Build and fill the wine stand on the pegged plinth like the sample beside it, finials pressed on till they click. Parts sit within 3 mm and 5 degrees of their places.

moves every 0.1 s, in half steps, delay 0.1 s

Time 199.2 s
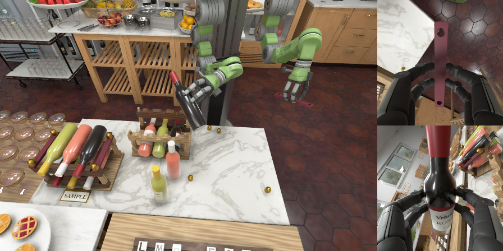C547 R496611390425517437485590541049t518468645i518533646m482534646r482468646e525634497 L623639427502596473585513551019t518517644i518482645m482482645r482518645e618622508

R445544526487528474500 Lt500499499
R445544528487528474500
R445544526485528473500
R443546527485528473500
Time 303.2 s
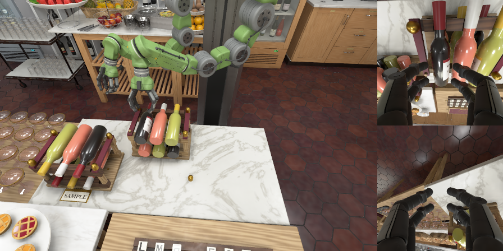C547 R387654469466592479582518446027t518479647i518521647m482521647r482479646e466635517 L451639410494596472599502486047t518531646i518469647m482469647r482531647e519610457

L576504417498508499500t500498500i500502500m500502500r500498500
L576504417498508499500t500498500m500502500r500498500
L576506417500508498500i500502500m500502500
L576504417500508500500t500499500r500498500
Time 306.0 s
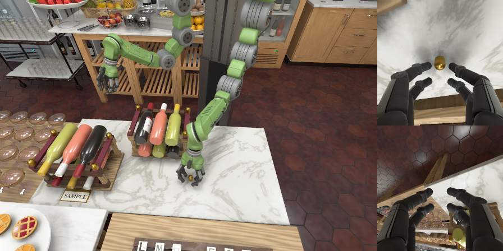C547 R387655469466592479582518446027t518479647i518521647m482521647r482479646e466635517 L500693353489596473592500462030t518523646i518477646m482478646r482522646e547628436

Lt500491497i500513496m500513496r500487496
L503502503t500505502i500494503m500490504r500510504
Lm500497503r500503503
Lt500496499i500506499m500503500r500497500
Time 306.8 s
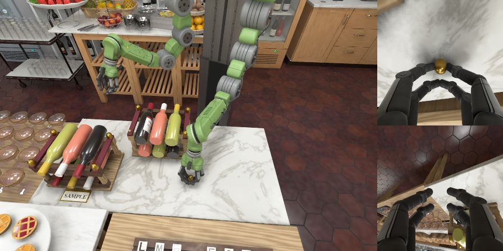C547 R387655469466592479582518446027t518479647i518521647m482521647r482479646e466635517 L500694354489596473592500462017t518517645i518484645m482495641r482505641e547629436

Lt501473486i500538478m500527484r500474484
Lt501475488i500535480m500524486r500477486
Lt500478490i500532483m500521488r500479488
Lt500480492i500529486m500518490r500482491
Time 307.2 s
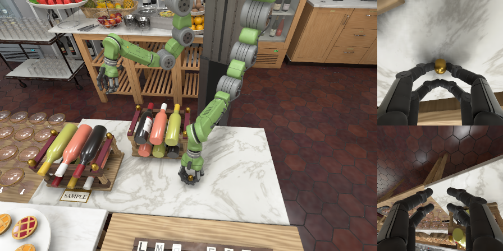C547 R387655469466592479582518446027t518479647i518521647m482521647r482479646e466635517 L500694354489596473592500462017t519516645i518484645m482495642r482505641e547629436

Lt500482493i500526488m500516492r500484492
L502496501t500484494i500523490m500513494r500487494
L502486501t500486495i500520492m500510496r500490496
L502472500t500489496i500516494m500507497r500494497
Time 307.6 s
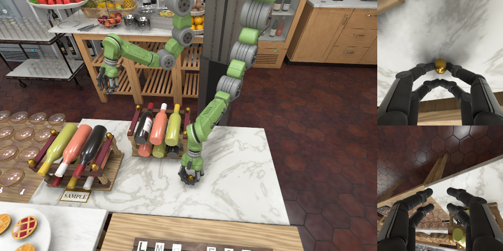C547 R387655469466592479582518446027t518479647i518521647m482521647r482479646e466635517 L500694354489596473592500461017t519517646i518484645m482495642r482505642e547629436

L502444500500504500500t500491496i500513495m500504498r500496498
L502420501500508500500t500493498i500510497m500501500r500499500
L500398502500512500500t499495499i501507498m500498501r500502501
L500388502500516500500t499496499i501506498m500497501r500503501
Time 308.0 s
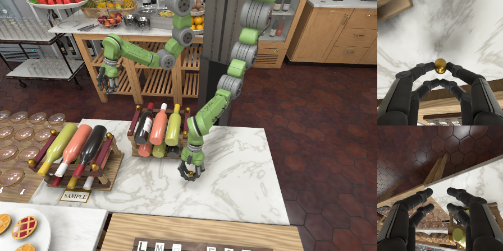C547 R387655469466592479582518446027t518479647i518521647m482521647r482479646e466635517 L500682353487596473591500458019t519518646i518483646m482493643r482507643e547627437

L500382500500518500500i501505499m500497501r500504501
L499384502502518500500t500497498i501503499m500496501r500504501
L488388509502520500500t500498499i501502499m500496501r500504501
L471392518500522498500i501502499m500496501r500504501
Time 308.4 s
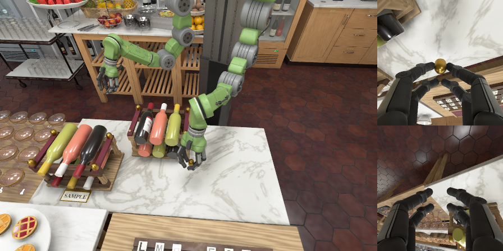C547 R387655469466592479582518446027t518479647i518521647m482521647r482479646e466635517 L499658354484596475585500447020t518518646i518482646m482490644r482511644e546622434

L446410530500522498500t500495499i501507498m500502500r500498500
L424430542502522500500t500491497i501514495m500509497r500491497
L409458550502522500500t500486494i501521491m500517492r500483492
L404478553500522500500t500488495i501518493m500511495r500488495
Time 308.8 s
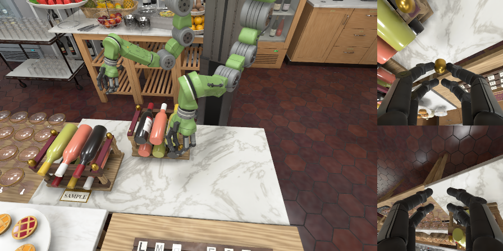C547 R387655469466591479582518446027t518479647i518521647m482521647r482479646e466635517 L486642360481596478576500435019t518517646i518483646m482493644r482508643e540613432

L402492554500522500500t500490496i501514495m500505498r500495498
L403496556500522502500t500492498i501511497m500502500r500498500
L401498556500522502500t500494499i501509498m500500501r500500501
L403500556500522502500t500495499i501507498m500498501r500502501
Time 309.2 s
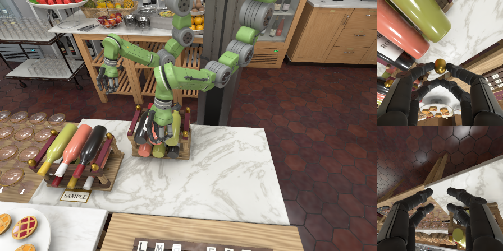C547 R387655469466592479582518446027t518479647i518521647m482521647r482479646e466635517 L466641371478596481565500424019t518517646i518483646m482494643r482507643e531609434

L403498556500520502500t500496499i501506498m500497501r500503501
L402498554500520502500t500497499i501505498m500496501r500504501
L402502554499520502500i501504499m500496501
L406508553499518502500t500498499i501503499r500503501
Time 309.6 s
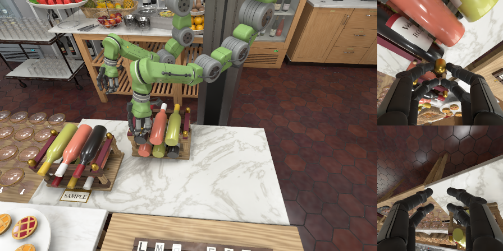C547 R387655469466592479582518446027t518479647i518521647m482521647r482479646e466635517 L444641382476596485553500415020t518518647i518482647m482490645r482510644e520604437

L421518547500514502500i501503499m500497501r500503501
L440522534500510502500
L464528521500508502500i501502500r500502501
L482526511499506502500t500498500
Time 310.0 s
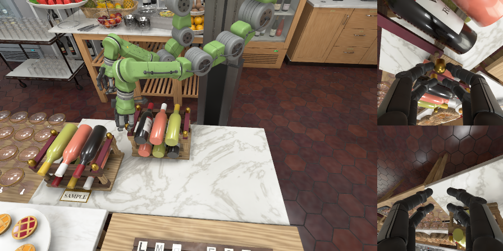C547 R386655469466592479582518446027t518479647i518521647m482521647r482479646e466635517 L428645391474596487544500410020t518518647i518482647m482487646r482513645e510597440

L497518505
Lt500499500m500499501e498488499
hold
Lm500499500
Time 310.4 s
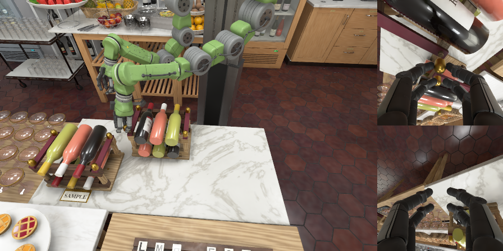C547 R387655469466592479582518446027t518479647i518521647m482521647r482479646e466635517 L427648391473596487543500410021t518518647i518481647m482487646r482514646e509597440

hold
L509502502
L516504504
L520506505
L517504504500500500500r500501500
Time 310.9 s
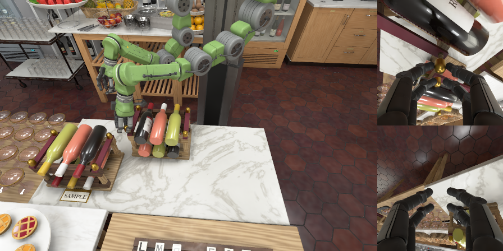C547 R386655469466592479582518446027t518479647i518521647m482521647r482479646e466635517 L428649392473596487543500410021t518518647i518481647m482486646r482514646e510598441

L511504503
L507504502
L502506501
L502506501
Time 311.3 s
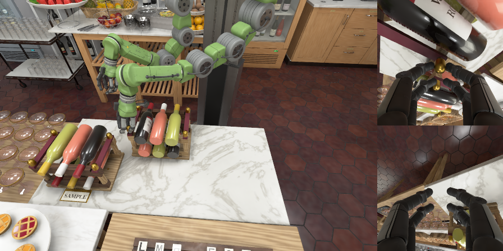C547 R387655469466592479582518446027t518479647i518521647m482521647r482479646e466635517 L430650392473596487543500410021t518518647i518481647m482486646r482514646e511601441

L502506501
L504506501
L504508501
L504510501
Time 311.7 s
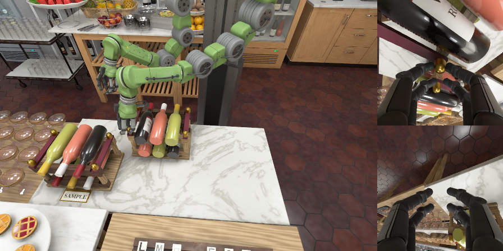C547 R386655469466592479582518446027t518479647i518521647m482521647r482479646e466635517 L430652392474596488543500410021t518518647i518481647m482486646r482515646e511601441

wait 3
Li500501499
Lt500499500i500501500
Lt500501500i500499500m500499500r500501500
Lt500502500i500498500m500498500r500502500
Lt500503500i500497500m500497500r500503500
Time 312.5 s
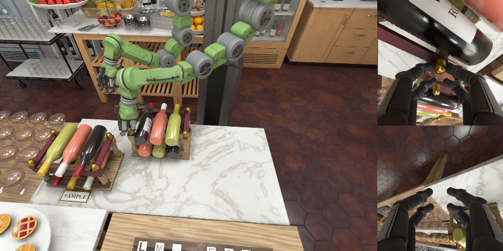C547 R387655469466592479582518446027t518479647i518521647m482521647r482479646e466635517 L430654392474596487543500410023t518519647i518480647m482485646r482515646e512602441

Li500498500
Lt500501500i500498500
hold
Lt500501500i500497500m500498500r500502500
hold
